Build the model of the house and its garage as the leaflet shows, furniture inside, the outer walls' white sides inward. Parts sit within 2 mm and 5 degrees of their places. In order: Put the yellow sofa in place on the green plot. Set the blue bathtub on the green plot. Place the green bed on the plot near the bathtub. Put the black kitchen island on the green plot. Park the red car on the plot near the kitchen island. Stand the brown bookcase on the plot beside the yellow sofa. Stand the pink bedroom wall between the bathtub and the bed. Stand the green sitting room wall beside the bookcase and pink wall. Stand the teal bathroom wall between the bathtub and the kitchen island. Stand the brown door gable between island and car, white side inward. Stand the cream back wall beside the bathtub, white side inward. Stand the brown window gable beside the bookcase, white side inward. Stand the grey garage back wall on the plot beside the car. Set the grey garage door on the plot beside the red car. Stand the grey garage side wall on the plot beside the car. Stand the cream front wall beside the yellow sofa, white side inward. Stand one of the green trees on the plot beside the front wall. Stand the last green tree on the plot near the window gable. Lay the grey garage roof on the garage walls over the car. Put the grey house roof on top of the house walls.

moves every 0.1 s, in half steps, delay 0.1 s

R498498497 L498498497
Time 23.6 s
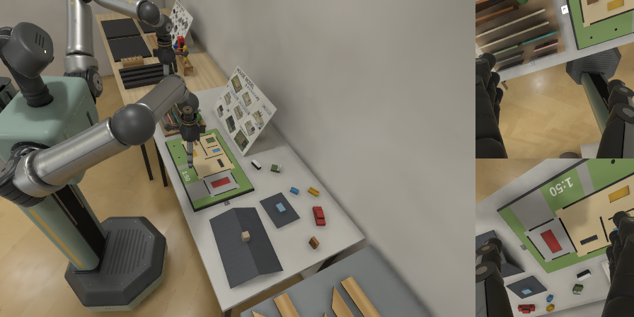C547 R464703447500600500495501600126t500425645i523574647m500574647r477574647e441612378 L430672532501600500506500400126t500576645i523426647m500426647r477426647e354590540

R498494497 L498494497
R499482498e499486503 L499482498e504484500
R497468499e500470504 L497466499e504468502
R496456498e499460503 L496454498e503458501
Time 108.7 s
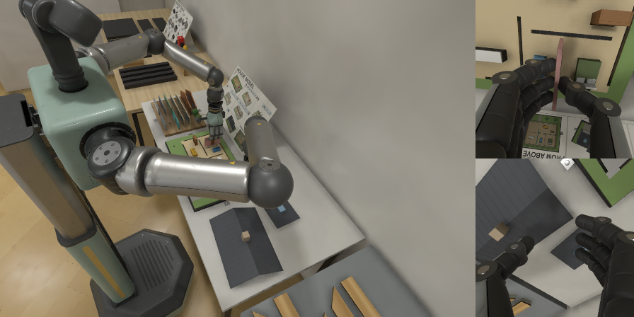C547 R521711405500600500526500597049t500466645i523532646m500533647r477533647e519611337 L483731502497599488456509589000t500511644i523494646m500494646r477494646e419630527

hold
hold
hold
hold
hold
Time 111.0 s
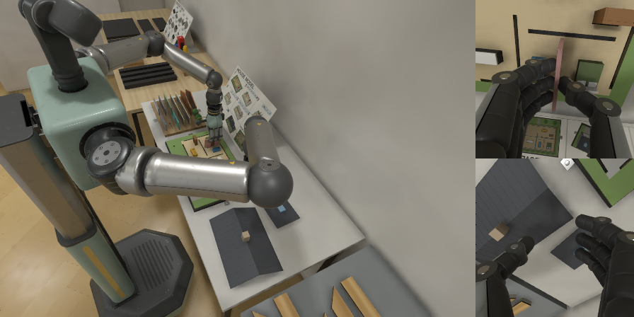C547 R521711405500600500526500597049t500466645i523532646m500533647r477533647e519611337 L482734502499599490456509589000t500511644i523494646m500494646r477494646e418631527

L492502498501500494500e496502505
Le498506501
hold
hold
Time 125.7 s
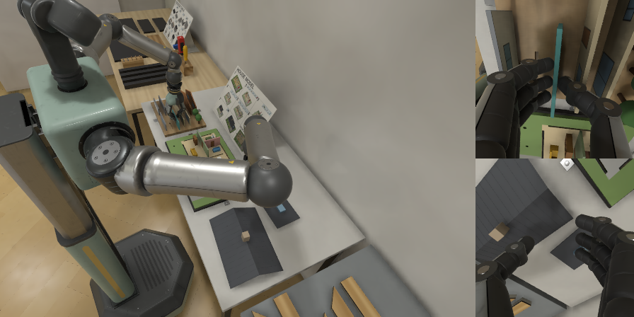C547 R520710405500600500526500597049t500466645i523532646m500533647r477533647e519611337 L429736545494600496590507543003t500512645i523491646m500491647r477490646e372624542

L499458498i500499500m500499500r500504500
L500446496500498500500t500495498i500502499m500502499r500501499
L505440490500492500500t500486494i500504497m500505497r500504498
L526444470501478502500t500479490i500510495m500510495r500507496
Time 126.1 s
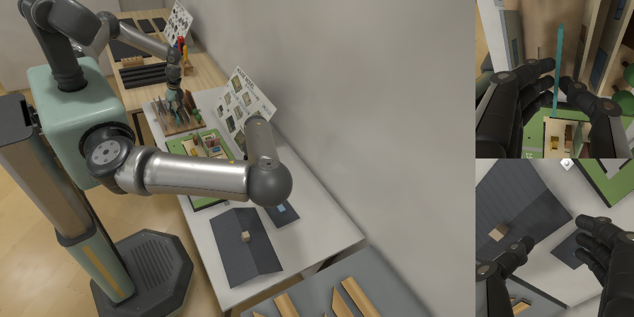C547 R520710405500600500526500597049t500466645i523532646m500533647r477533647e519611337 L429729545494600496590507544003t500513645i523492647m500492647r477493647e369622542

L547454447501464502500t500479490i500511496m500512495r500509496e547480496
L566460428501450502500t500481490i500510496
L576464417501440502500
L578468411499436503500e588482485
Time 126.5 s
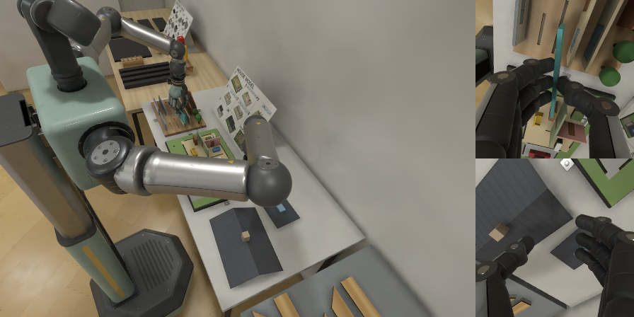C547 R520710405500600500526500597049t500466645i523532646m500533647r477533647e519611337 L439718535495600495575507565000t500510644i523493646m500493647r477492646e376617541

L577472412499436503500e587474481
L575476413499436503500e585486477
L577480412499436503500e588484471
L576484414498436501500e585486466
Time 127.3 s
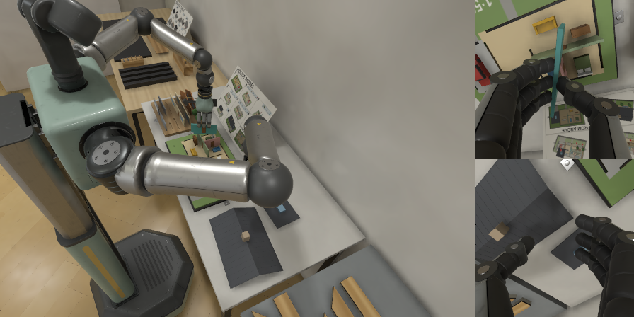C547 R521711405500600500526500597049t500466645i523532646m500533647r477533647e519611337 L474709497498599490488510599000t500510644i523493646m500493647r477492646e412612530

L548506441498456501500
L528524469497474499500
L509544487499490498500
L499570498
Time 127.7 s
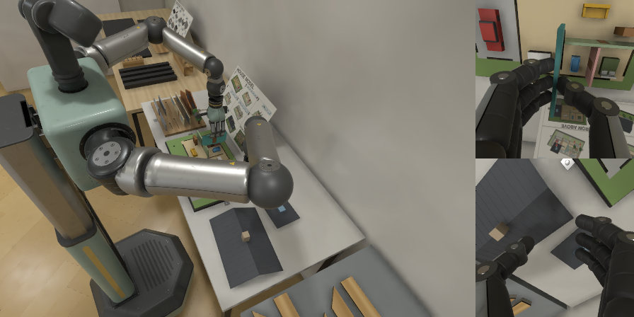C547 R521711405500600500526500597049t500466645i523532646m500533647r477533647e519611337 L486711484500599489457510590000t500510644i523493646m500493647r477492646e423617523

L497584502e512546490
L496576500
L497552499
L497528499
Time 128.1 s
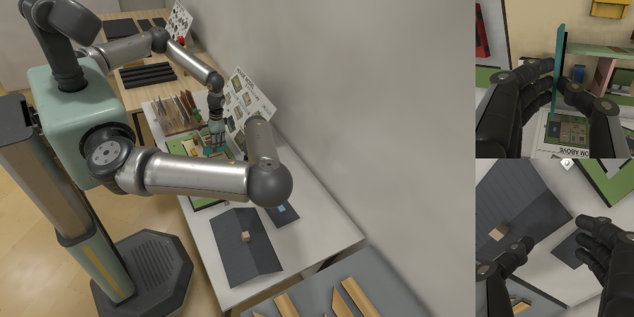C547 R520710405500600500526500597049t500466645i523532646m500533647r477533647e519611337 L486726484500599489456510589000t500510644i523493646m500493647r477492646e426626522

L497510499
hold
Li500511495r500510495
hold
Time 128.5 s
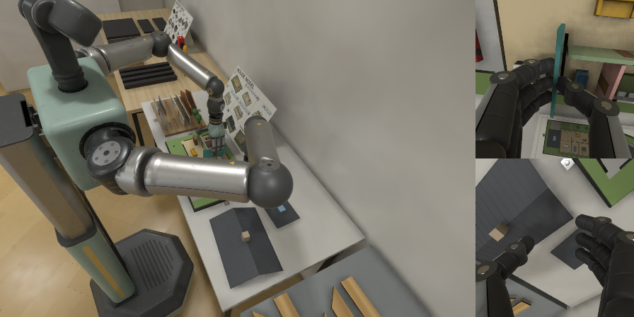C547 R520710405500600500526500597049t500466645i523532646m500533647r477533647e519611337 L486732484501599489456510589000t500510644i523493646m500493647r477492646e426629521

hold
hold
L496498500
L495498503
hold
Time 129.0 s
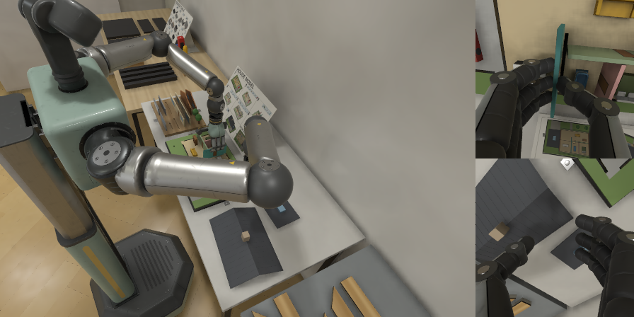C547 R521711405500600500526500597049t500466645i523532646m500533647r477533647e519611337 L486732484501599489456510589000t500510644i523493646m500493647r477493646e426629521

hold
L497498499
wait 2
L496498505
L494498509497498499500
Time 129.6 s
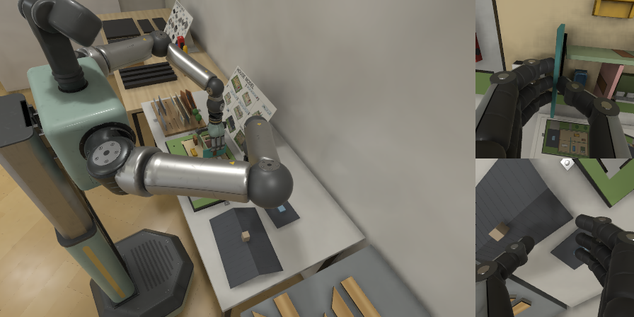C547 R521711405500600500526500597049t500466645i523532646m500533647r477533647e519611337 L486732484501599489456510589000t500510644i523493646m500493647r477493646e426629522

L494502506
L496508500
L497510499
L498508501
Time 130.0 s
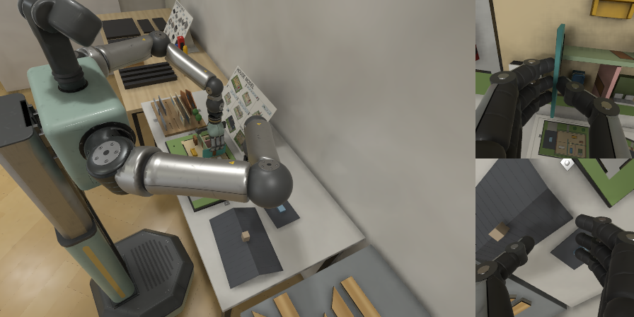C547 R520710405500600500526500597049t500466645i523532646m500533647r477533647e519611337 L485733485501599488455511589000t500510644i523493646m500493647r477493646e424629522

L499504503
L501500502t500482491m500512494
hold
L497502499501500497500
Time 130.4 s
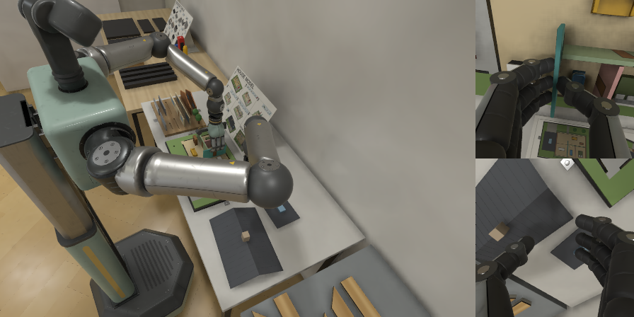C547 R521710405500600500526500597049t500466645i523532646m500533647r477533647e519611337 L486734485501599488455511589000t500510644i523493646m500493646r477493646e425630522

L493504497503500493500
L491504496503500493500
L493502500501500494500
L496502500
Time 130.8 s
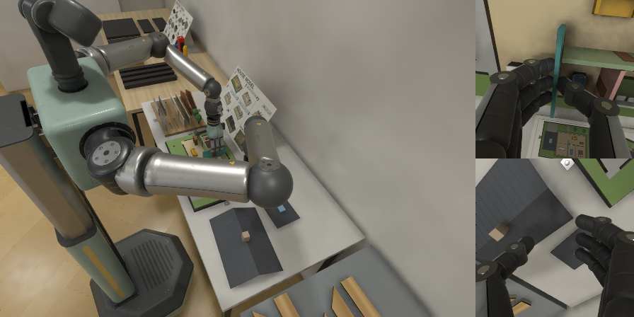C547 R521710405500600500526500597049t500466645i523532646m500533647r477533647e519611337 L485735485505599490456511589000t500510644i523493646m500493646r477493646e424631523

L497500499500500500500
hold
L497500499
hold
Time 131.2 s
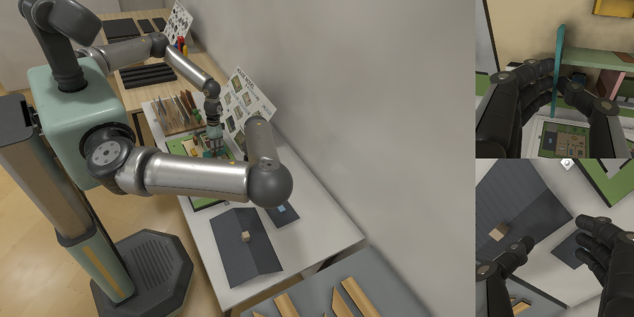C547 R521711405500600500526500597049t500466645i523532646m500533647r477533647e519611337 L485735485505599490456512589000t500510644i523493646m500493646r477493646e423631524

Lt500487494i500508497m500509496r500507497
Lt500495498i500503499m500503499r500502499
L497498499t500501500i500499500m500499500r500499500
hold
Lt500501500i500499500m500499500r500499500
hold
Lt500503500i500497500m500497500r500497500
L497494499t500507500i500493500m500492500r500493500
L498490501t500512500i500489500m500489500r500490500
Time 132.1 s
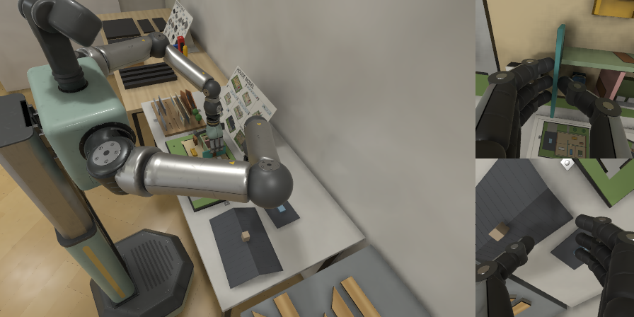C547 R521711405500600500526500597049t500466645i523532646m500533647r477533647e519611337 L485735485505599490456512589004t500512645i523490647m500490647r477490646e423631524

L498476504t500509500i500490500m500490500r500491500
L494462509500504500500
L482456532500516500500e482464516
L467460561503528501500r500498500
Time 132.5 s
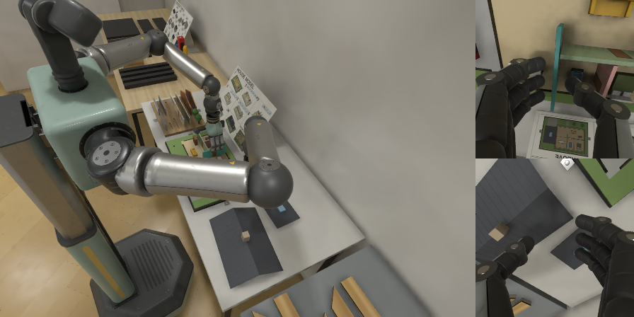C547 R521711405500600500526500597049t500466645i523532646m500533647r477533647e519611337 L485731485505599490456511589023t500521645i523481647m500480647r477481646e422628525

L454468588503538501500
L446474605503546501500
L445478612503550501500
L445480612503552501500e447470524
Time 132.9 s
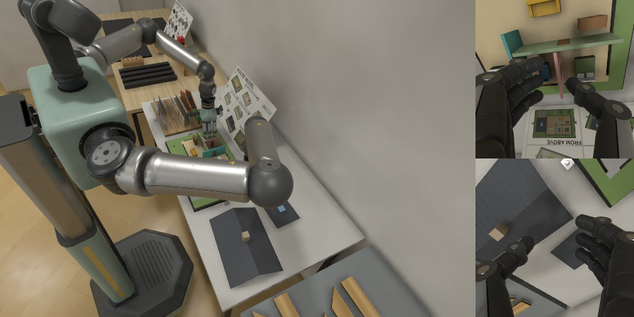C547 R521711405500600500526500597049t500466645i523532646m500533647r477533647e519611337 L476723503502600491483509598026t500523645i523479647m500479647r477479646e411620532

L444482613503552501500e454470517
L444484611503552501500e453472515
L445488612502552499500e455486514
L444490611503552498500e461502513
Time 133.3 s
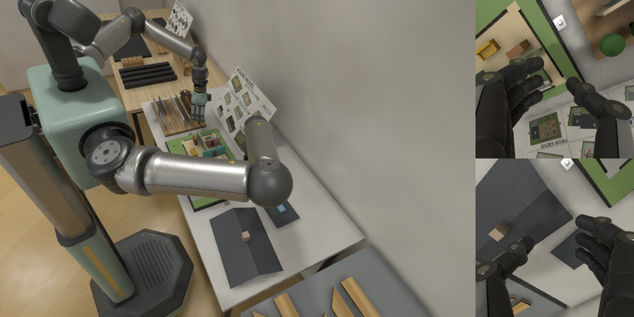C547 R520711405500600500526500597049t500466645i523532646m500533647r477533647e519611337 L463719528499600492522508597027t500523645i523479647m500479647r477479646e398614536

L445492612504552500500e462502512
L444492611504552500500e470510509
L444494611502552499500
L446496609502552499500e486508504
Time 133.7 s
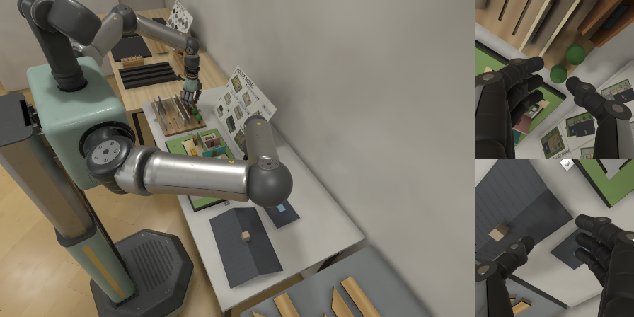C547 R520710405500600500526500597049t500466645i523532646m500533647r477533647e519611337 L451718554497600495558505581027t500523645i523479647m500479647r477479646e388614539

L449498607503550498500e490516504
L451502599503548498500e501520502
L462506576502538499500e506518501
L474508549502526499500e513518499
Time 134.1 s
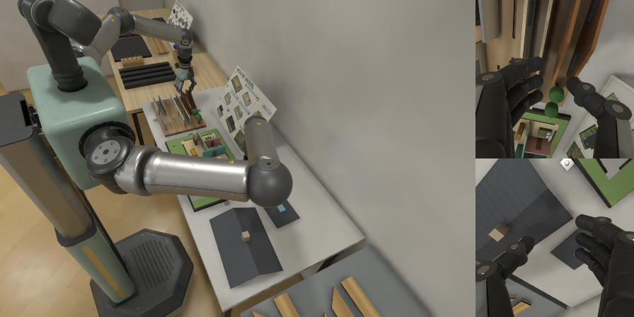C547 R520710405500600500526500597049t500466645i523532646m500533647r477533647e519611337 L439718577498600497584504555027t500523645i523479647m500479647r477479646e385617540

L486506523502514499500
L496502505
hold
L500498496
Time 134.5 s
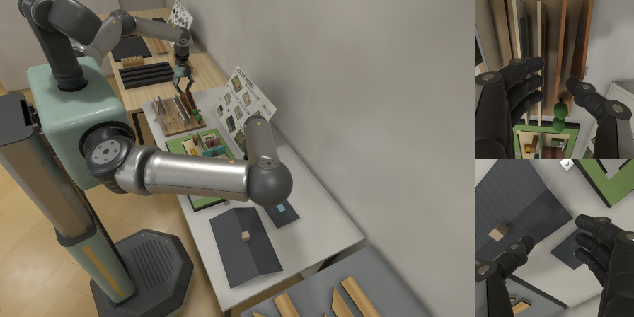C547 R520710405500600500526500597049t500466645i523532646m500533647r477533647e519611337 L436720585498600498590503544027t500523645i523479647m500479647r477479646e385619540

hold
hold
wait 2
L500498496
hold
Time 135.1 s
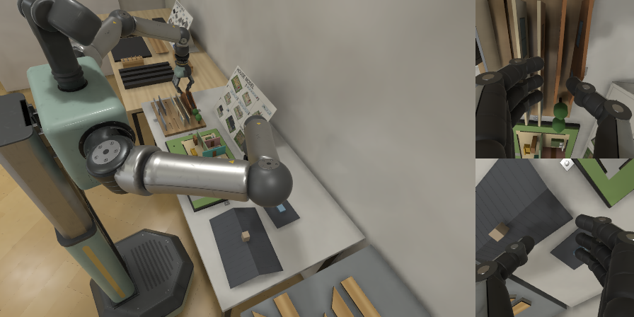C547 R520710405500600500526500597049t500466645i523532646m500533647r477533647e519611337 L436720584498600498590503544027t500523645i523479647m500479647r477479646e385619540

L500498496
hold
hold
hold
L499508498t500497500i500504500m500504500r500502500
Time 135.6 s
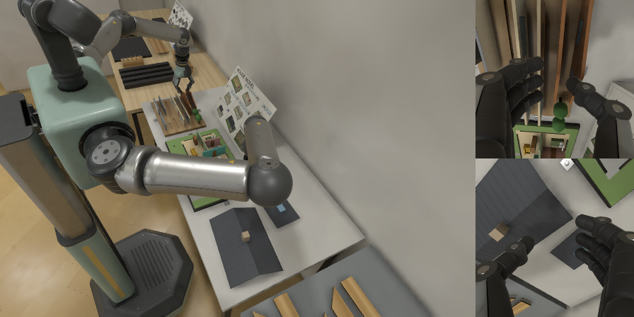C547 R520710405500600500526500597049t500466645i523532646m500533647r477533647e519611337 L436720584498600498590503544027t500523645i523479647m500479647r477479646e385619540

L499518498t500495500i500505500m500505500r500504500
L499526498i500505500m500505500
L499528498t500495500i500505500m500505500r500504500e512530497
L499522498500498500500t500495500i500505500m500505500r500504500
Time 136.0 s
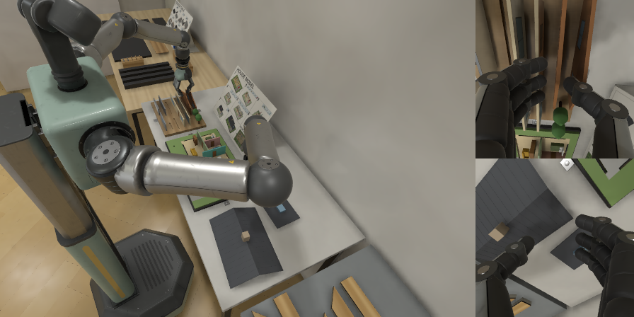C547 R520710405500600500526500597049t500466645i523532646m500533647r477533647e519611337 L436725584498600498590503544018t500519645i523483647m500483647r477482646e386621540

L498514497i500505500m500505500r500504500
Lt500496500i500505500m500506500r500504500
L499500498t500496500i500505500m500506500r500504500
L499498498t500496501i500505500m500506500r500504501
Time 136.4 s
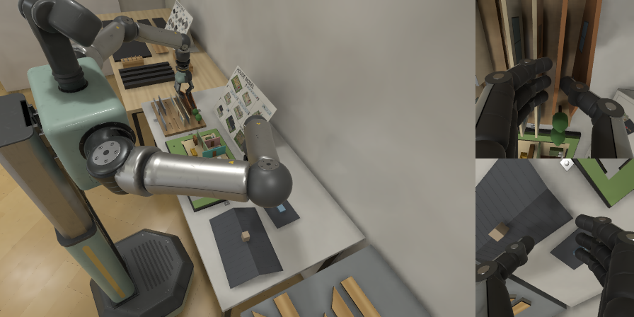C547 R520710405500600500526500597049t500466645i523532646m500533647r477533647e519611337 L436728584498600498589503545008t500514645i523489647m500489647r477486646e387625540

Lt500496501i500506500m500506500r500504501
Lt500495500i500505500r500505500
L498494497t500500499i500501499m500501499r500506499
L498476497t500497499i500502499m500503499r500501500
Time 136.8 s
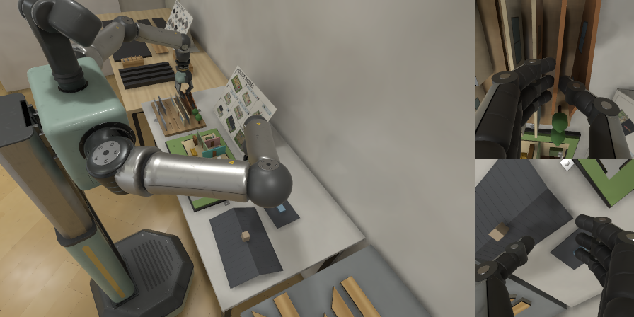C547 R520710405500600500526500597049t500466645i523532646m500533647r477533647e519611337 L436727584498600498589503545002t500512646i523493648m500493648r477491647e387625540

L499452498t500489495i500506497m500507497r500503498
L498428497t500481491i500510496m500511496r500506497
L500416493t500477488i500512495m500513494r500511495
L510422470501492502500m500513494
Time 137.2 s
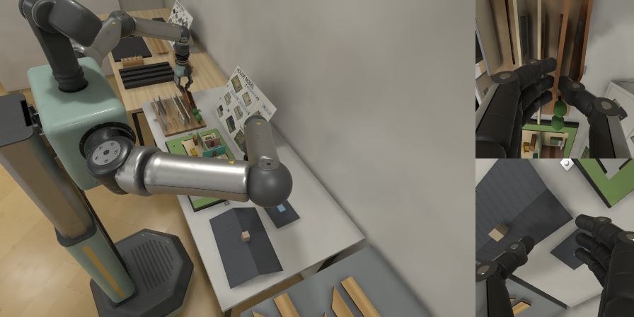C547 R520710405500600500526500597049t500466645i523532646m500533647r477533647e519611337 L436716584498600498589502545000t500511645i523494647m500493647r477492646e384620541

L520436445499480503500e498464497
L532452416499470503500t500479489e501474497
L543464395499464503500e507478496
L546476386498460501500e519474493
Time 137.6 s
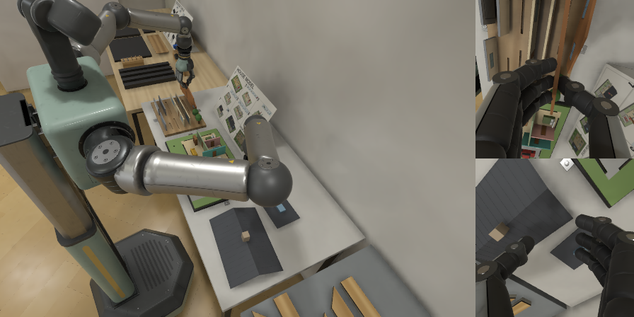C547 R520710405500600500526500597049t500466645i523532646m500533647r477533647e519611337 L442704570497600498581504559000t500510645i523494647m500493647r477492646e381612540

L548482385498460501500e525476491
L548488385498460501500e538478488
L546494386498460501500e548484486
L546496386497458502500e551494487
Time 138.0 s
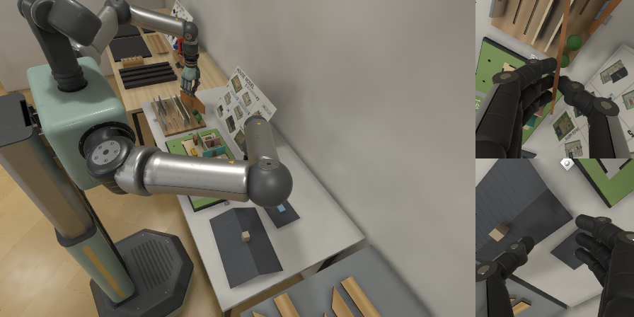C547 R520710405500600500526500597049t500466645i523532646m500533647r477533647e519611337 L453700546497600496559505580000t500510645i523494647m500493647r477492646e385607539

L546498386497458502500e555488482
L546502386498458501500e560490479
L545504384498458501500e560500479
L546506386498458501500
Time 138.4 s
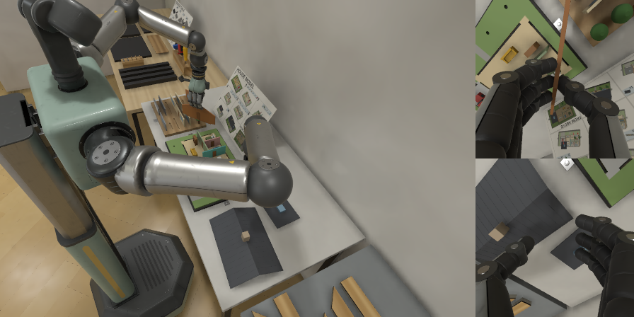C547 R520710405500600500526500597049t500466645i523532646m500533647r477533647e519611337 L464701520497600494531506595000t500510645i523494647m500493647r477492646e396604535

L546508386498458501500
L546510389497460499500
L544514390497460499500
L543518388497458499500e572526460
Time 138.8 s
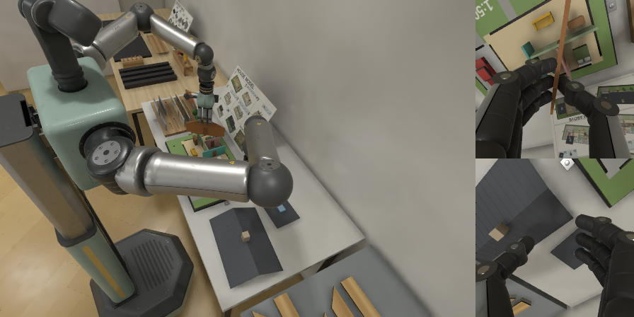C547 R521710405500600500526500597049t500466645i523532646m500533647r477533647e519611337 L475703496498600492501508600000t500510645i523494647m500493647r477492646e411607530

L542522391497460499500e572524453
L543528388497460499500e573532447
L542534393497462499500e568536446
L534546410497466499500
